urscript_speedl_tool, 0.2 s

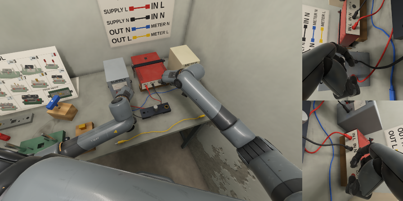R 101 544 506, 12 89 43, -94 -4 35, 8, tips 17 29 108, 26 64 109, 6 44 75, -13 40 66. L -156 548 405, -53 76 37, -47 10 -87, 12, tips 17 -27 107, 26 -66 109, 6 -44 74, -13 -41 66. Base. Head 12 55. Camera 635, 0 82 58, 100 0 0

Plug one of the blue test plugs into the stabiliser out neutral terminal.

speedl(in_tool([-0.036, -0.063, 0.012, 0.46, -0.14, 0.23]), a=5) # right
rq_move(233) # right
set_thumb([0.000, 0.000, 0.000]) # right
set_index([0.000, 0.000, 0.000]) # right
set_middle([0.000, 0.000, 0.000]) # right
set_ring([0.000, 0.000, 0.000]) # right
speedl(in_tool([-0.008, 0.040, -0.002, -0.22, 0.14, -0.57]), a=5) # left
rq_move(223) # left
set_thumb([0.000, 0.000, 0.000]) # left
set_index([0.000, 0.000, 0.000]) # left
set_middle([0.000, 0.000, 0.000]) # left
set_ring([0.000, 0.000, 0.000]) # left
set_base([0.000, 0.000, 0.00])
set_head([0.00, 0.00])
